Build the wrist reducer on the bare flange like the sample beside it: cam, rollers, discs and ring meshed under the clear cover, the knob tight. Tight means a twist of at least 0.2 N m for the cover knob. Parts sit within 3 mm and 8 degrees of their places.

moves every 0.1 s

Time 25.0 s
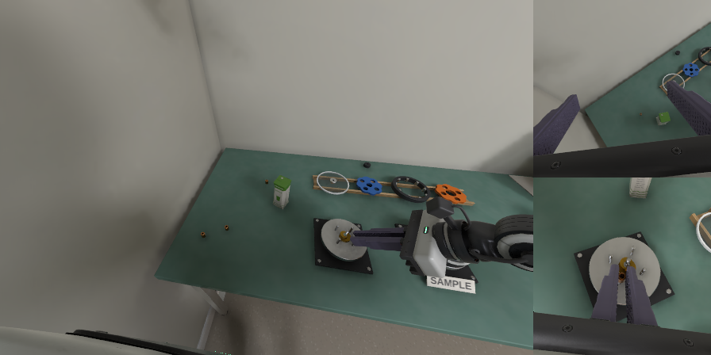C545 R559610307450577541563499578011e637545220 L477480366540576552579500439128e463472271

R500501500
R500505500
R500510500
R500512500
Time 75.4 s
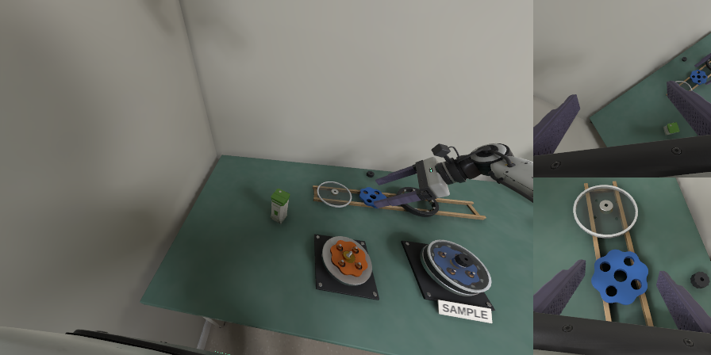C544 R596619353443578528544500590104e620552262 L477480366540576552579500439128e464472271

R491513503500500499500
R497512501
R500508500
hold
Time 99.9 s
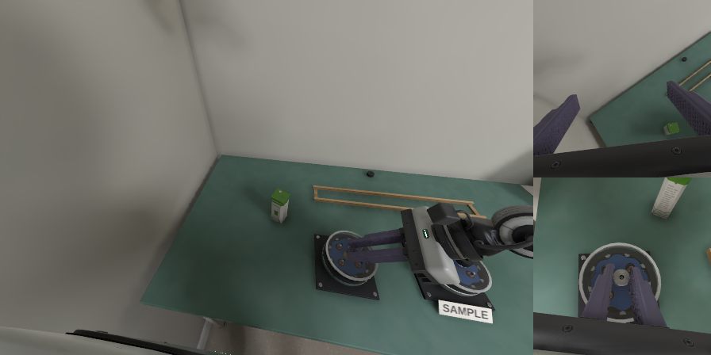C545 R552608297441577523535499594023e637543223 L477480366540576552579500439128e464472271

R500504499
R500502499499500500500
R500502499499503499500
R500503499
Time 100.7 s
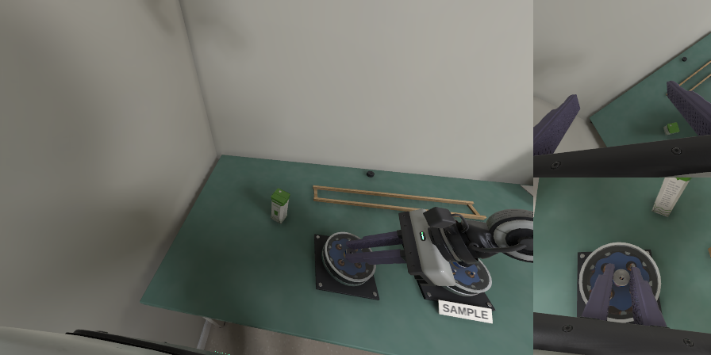C545 R552610297441577523535499594023e637543223 L477480366540576552579500439128e464472271

hold
R500502499
R500504499
hold
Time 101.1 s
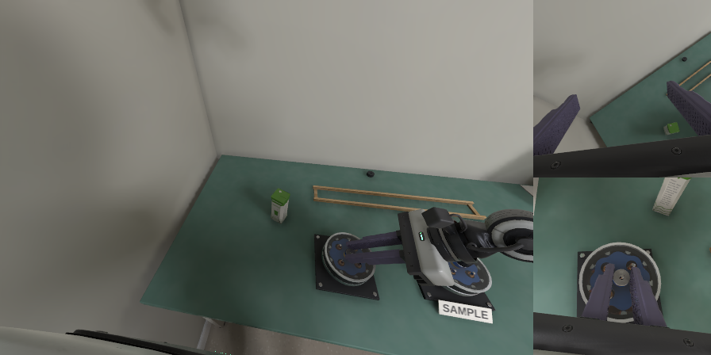C545 R552611297441578523535500594023e637544224 L477480366540576552579500439128e464472271

R500502499
hold
hold
R500502499500499500511
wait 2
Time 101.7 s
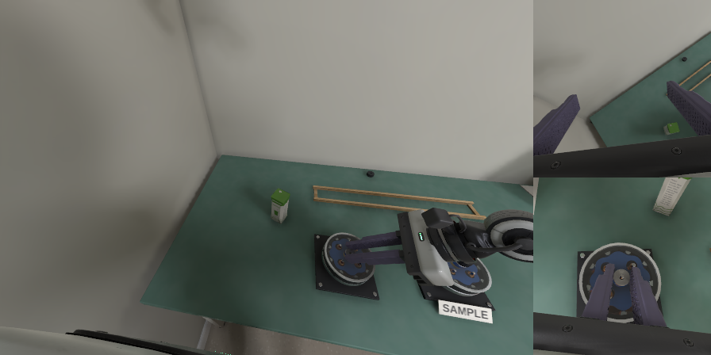C545 R552611297441577522535500594023e637544224 L477480366540576552579500439128e464472271

hold
hold
R500500500
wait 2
R501488501500500500510
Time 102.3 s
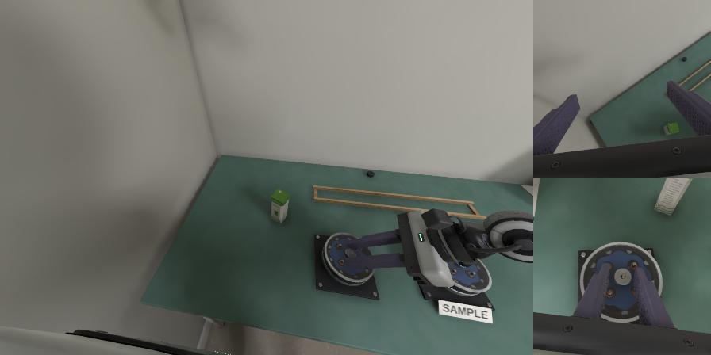C545 R552611297441578522534500594034e637544224 L477480366540576552579500439128e464472271

R503477506500501500500
R513478522500505500500e501492504
R523487538501509501500
R528495547501515502500
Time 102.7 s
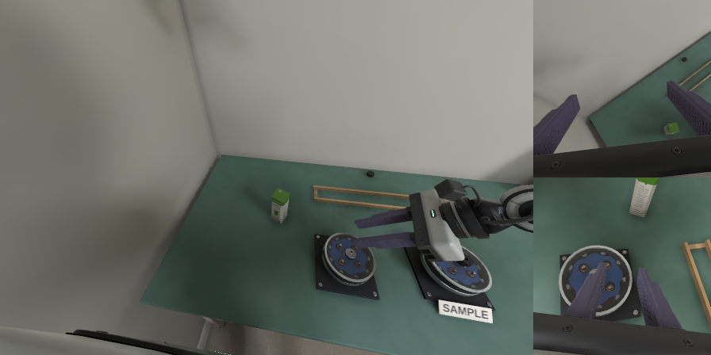C545 R559603309443577528544500590044e637541225 L477480366540576552579500439128e463472271

R530501549501520503500
R531503549502522502500
R531505549503523502500
R531507549503523502500
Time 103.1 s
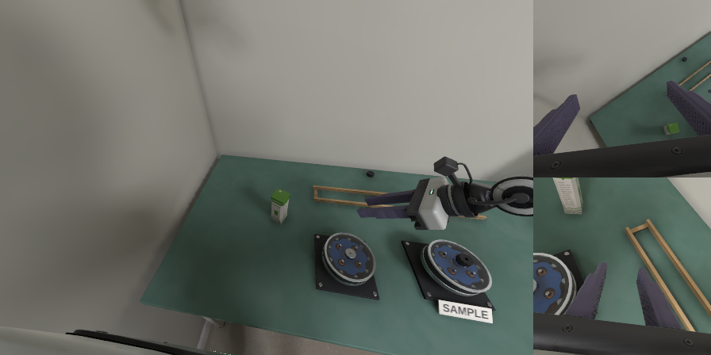C545 R572604330452574547570500571044e636543230 L477480366540576552579500439128e463472271

R531509549503523502500
R532510549503523501500e495503519
R532510548504523501500
R533510547504523501500
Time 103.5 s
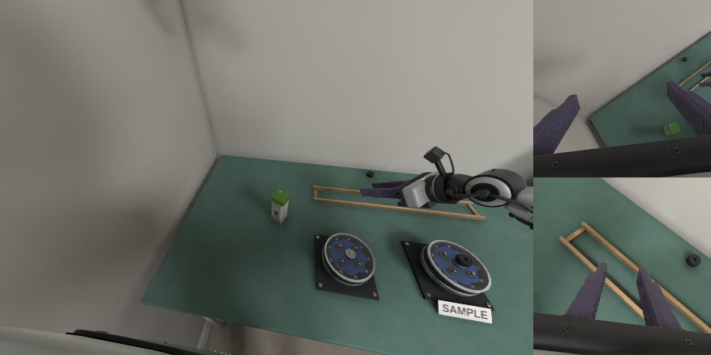C545 R586609351469571564590500544044e633545238 L477480366540576552579500439128e464472271

R533512547504523501500
R533512547504523501500
R532512546503523500500
R532511545503521500500
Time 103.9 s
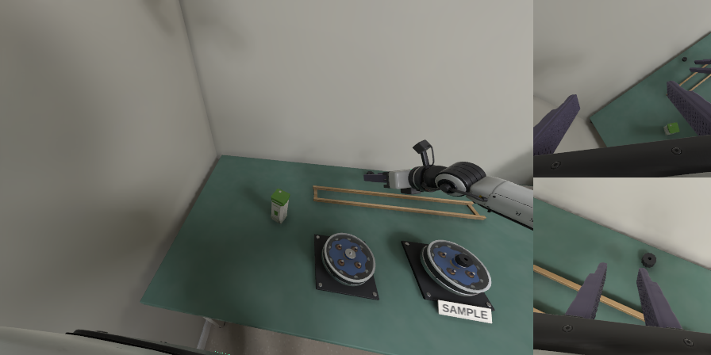C545 R599614371491568573599500512044e628551250 L477480366540576552579500439128e464472271

R530512543503517500500e479511532
R525510535503511499500
R517507526502505499500
R509504514501502499500
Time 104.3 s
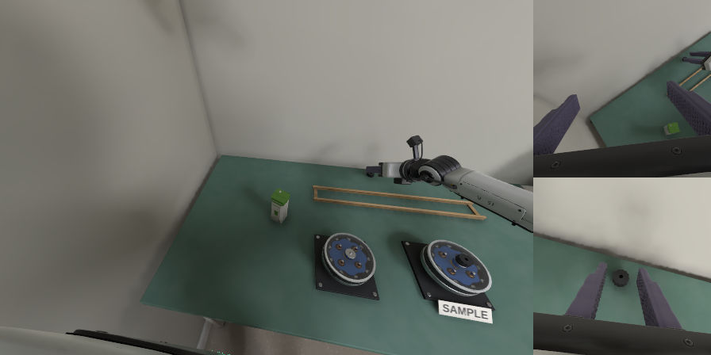C545 R609618385501566575600500499044e620554261 L477480366540576552579500439128e464472271

hold
hold
hold
R500507505
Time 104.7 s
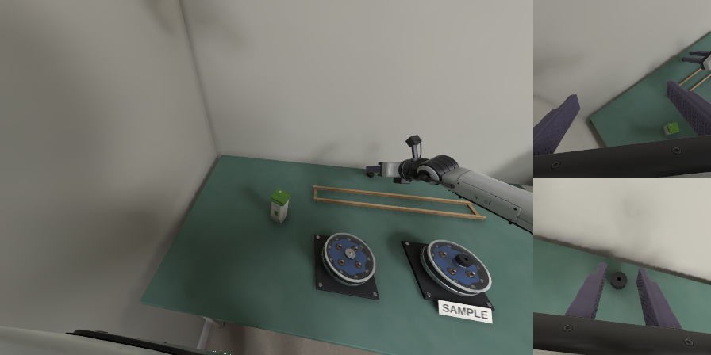C545 R609618385502565576600500498044e619555262 L477480366540576552579500439128e464472271

R499514509
R498518506
R499516502
R501509500
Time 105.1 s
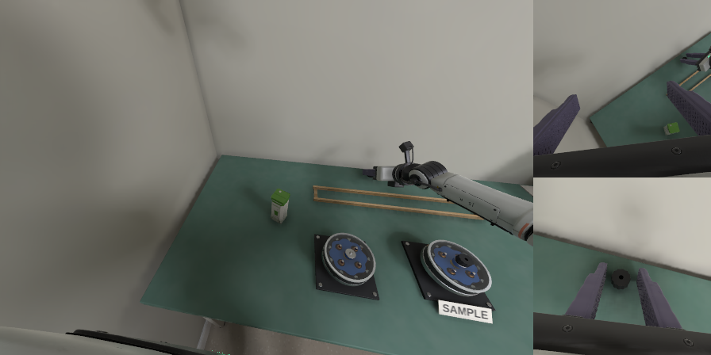C545 R609625388501565576600500498044e615558265 L477480366540576552579500439128e464472271

R500502500500500500500
hold
R500500500500500500473
R500500500
hold
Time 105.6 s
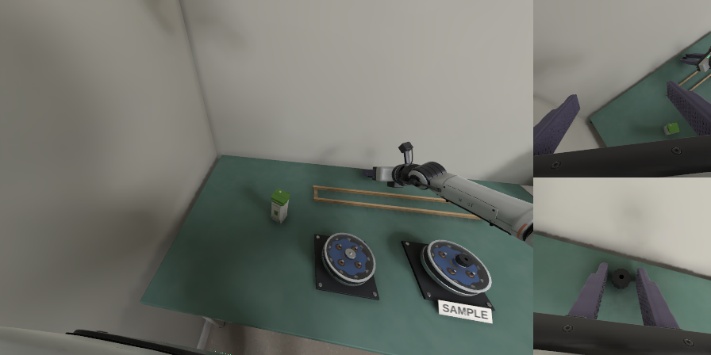C545 R609625388501565576600500498030e615558265 L477480366540576552579500439128e464472271

hold
hold
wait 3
R496492493
R491484485500498500500
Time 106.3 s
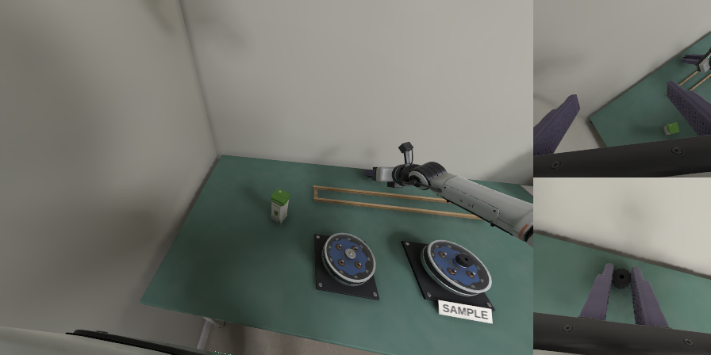C545 R608624386502565576600500498026e616558264 L477480366540576552579500439128e464472271

R483480474500493500500
R475480463499488500500
R471481457499484501500e525482467
R468482456500480501500e522481467
